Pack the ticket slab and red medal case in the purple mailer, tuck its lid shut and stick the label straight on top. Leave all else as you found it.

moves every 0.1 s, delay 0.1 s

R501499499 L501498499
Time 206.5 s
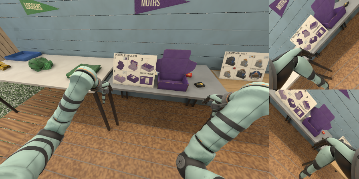C540 R584594322500600500521500598081t513490603i518589604m503590605e546606271 L461594350500600500479500402081t513510603i518411604m503410605e412599295 E512533

L499491497
R500498499 L497480495
R500498498 L494467494e478464512
L492456493
L490450492
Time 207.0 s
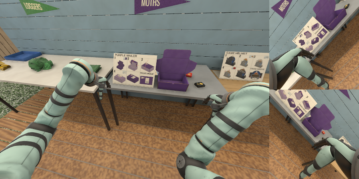C540 R584594321500600500521500598081t513490603i518589604m503590605e546606271 L459583348500600500479500402081t513510603i518411604m503410605e406591298 E512533

L490449491
L491449491e486453505
L492450491e492456504
L493456492e492460500
L494466494e491467496
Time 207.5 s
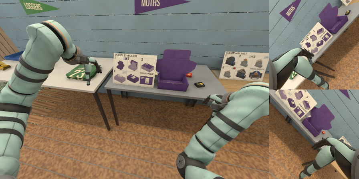C540 R584594321500600500521500598081t513490603i518589604m503590605e547606271 L454557344500600500479500402081t513510603i518411604m503410605e396563301 E512533

L496479496e494478496
L499491498
hold
hold
hold
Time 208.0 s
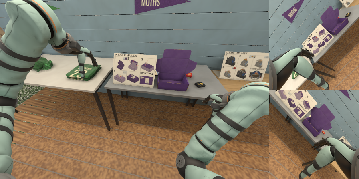C540 R584593321500600500521500598081t513490603i518589604m503590605e546606271 L452549343500600500479500402081t513510603i518411604m503410605e393552300 E512533

hold
L501498497
L501497497
hold
L502498498
hold
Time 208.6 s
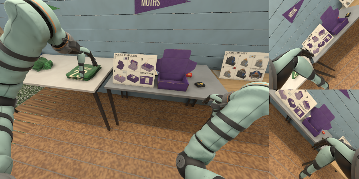C540 R584593321500600500521500598081t513490603i518589604m503590605e546606271 L452549343500600500479500402081t513510603i518411604m503410605e393552300 E512533

hold
hold
B502501499
B507502495
B514503491
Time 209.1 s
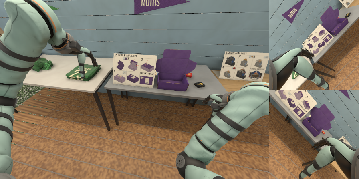C540 R584593322500600500521500598081t513490603i518589604m503590605e546606272 L452549343500600500479500402081t513510603i518411604m503410605e393551300 E512533

B520504488
L501500503 B526506484
B531507481
B537508478
B542509474
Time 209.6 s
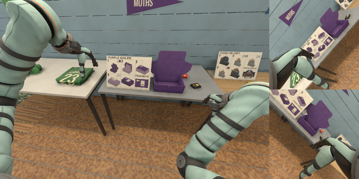C540 R584593322500600500521500598081t513490603i518589604m503590605e546606270 L452549343500600500479500402081t513510603i518411604m503410605e393552297 E512533

B546510471
B550511468
B555512466
B558512464
B561513462
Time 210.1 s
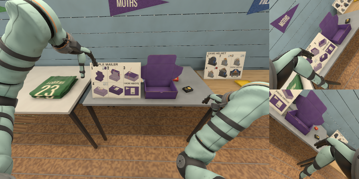C540 R584593322500600500521500598081t513490603i518589604m503590605e546606269 L452549343500600500479500402081t513510603i518411604m503410605e393552296 E512533

B564513461
B565513460
B566514459
B567514459
B567514459
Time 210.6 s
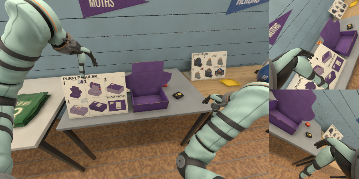C540 R585593321500600500521500598081t513490603i518589604m503590605e546606268 L452549343500600500479500402081t513510603i518411604m503410605e392551294 E512533

B566513459
B566513459
B564513460
B561513462
B558512464
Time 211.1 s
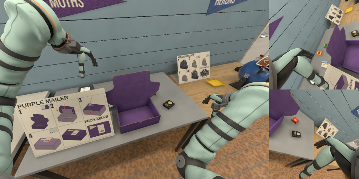C540 R585593321500600500521500598081t513490603i518589604m503590605e546606268 L452549342500600500479500402081t513510603i518411604m503410605e392551294 E512533

B556512466
B552511468
B547510471
B542509474
B537508477
